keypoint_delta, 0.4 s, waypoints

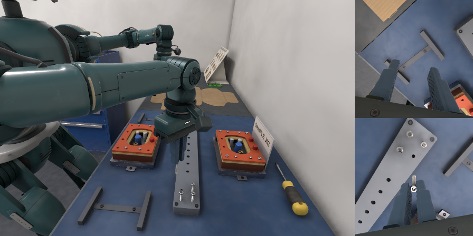R 12 289 377, 0 100 0, -72 0 -70, 9. L -53 226 841, 0 100 0, 54 0 -84, 42. Base. Camera 1202, 2 43 90, 100 -4 0

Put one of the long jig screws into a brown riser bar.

R408471636490500497512500502 L500499500 B500500500
